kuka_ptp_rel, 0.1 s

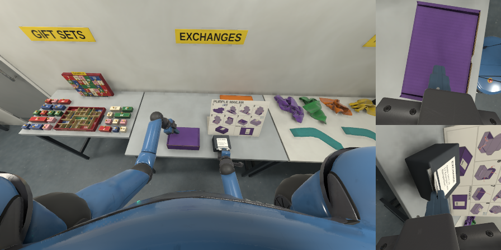R joints 3 -27 106 -25 -30 -67, 414 -281 99, 74 -25 -62, 63 -4 77, 0. L joints -8 19 75 28 -88 -89, 558 41 141, 4 -47 -88, -99 12 -11, 0. Torso joints 815. Base. Camera 101 -5 927, 55 -4 -84, -7 -100 0

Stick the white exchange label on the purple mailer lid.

R: PTP_REL {A1 -0.88, A2 -1.91, A3 2.03, A4 -6.77, A5 3.23, A6 7.51}
R: GRIP(0.0)
